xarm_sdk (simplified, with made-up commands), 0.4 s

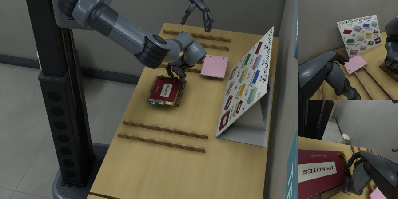R 387 49 42, 2 -1 -100, -65 76 -2, 16, tips 17 24 107, 26 69 109, 6 44 74, -13 40 66. L 436 298 158, -17 -45 -88, -96 27 5, 96, tips 17 12 122, 29 -105 124, 6 -107 125, -18 -107 121. Base. Camera 552 -1443 1288, -14 73 -67, 98 17 -2
right.set_servo_cartesian([386.9, 48.9, 42.5, -179.0, 0.7, -139.6])
right.set_gripper_position(143)
right.move_thumb(17.5, 24.0, 107.1)
right.move_index(26.0, 69.5, 109.0)
right.move_middle(5.6, 43.7, 74.4)
right.move_ring(-13.1, 40.0, 66.4)
left.set_servo_cartesian([435.7, 298.0, 158.2, 176.6, -28.5, -103.9])
left.set_gripper_position(850)
left.move_thumb(17.2, 12.0, 121.7)
left.move_index(29.0, -105.2, 123.8)
left.move_middle(5.6, -106.5, 124.8)
left.move_ring(-18.0, -106.6, 120.8)
base.move(0.0, 0.0, 0.0)

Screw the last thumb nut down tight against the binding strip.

right.set_servo_cartesian([381.7, 49.8, 42.9, -179.1, -0.2, -91.9])
right.set_gripper_position(141)
right.move_thumb(17.5, 23.9, 107.1)
right.move_index(25.8, 68.9, 108.8)
right.move_middle(5.6, 43.5, 74.3)
right.move_ring(-13.2, 40.0, 66.4)
left.set_servo_cartesian([435.5, 298.2, 158.1, 176.7, -28.5, -104.0])
left.move_thumb(17.0, 12.7, 122.0)
left.move_index(28.5, -104.9, 123.9)
left.move_middle(5.6, -107.3, 124.3)
left.move_ring(-18.0, -105.7, 121.3)
